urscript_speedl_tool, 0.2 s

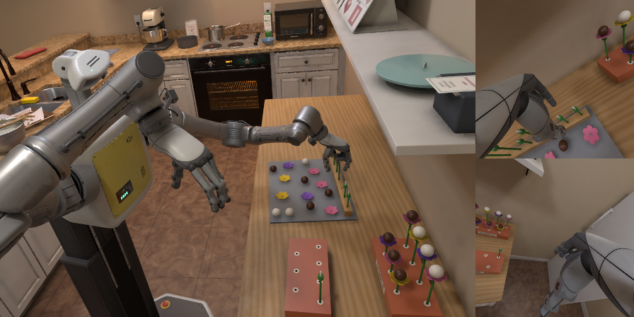R -124 428 577, 0 100 0, 81 0 -59, 104, tips 9 -10 133, 25 112 135, 7 113 135, -11 113 131. L 289 771 1101, -1 100 -1, -100 -1 2, 28, tips 14 -20 134, 16 -81 136, 7 -47 80, -11 -43 71. Base. Camera 1776, -6 53 85, 99 11 0

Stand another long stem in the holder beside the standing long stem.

speedl(in_tool([0.002, 0.000, 0.000, 0.00, 0.00, 0.00]), a=5) # right
rq_move(0) # right
set_thumb([0.000, 0.000, 0.000]) # right
set_index([0.000, 0.000, 0.000]) # right
set_middle([0.000, 0.000, 0.000]) # right
set_ring([0.000, 0.000, 0.000]) # right
speedl(in_tool([-0.232, -0.070, 0.007, 0.01, -0.02, -0.19]), a=5) # left
rq_move(187) # left
set_thumb([0.000, 0.000, 0.000]) # left
set_index([0.000, 0.000, 0.000]) # left
set_middle([0.000, 0.000, 0.000]) # left
set_ring([0.000, 0.000, 0.000]) # left
set_base([0.000, 0.000, 0.00])
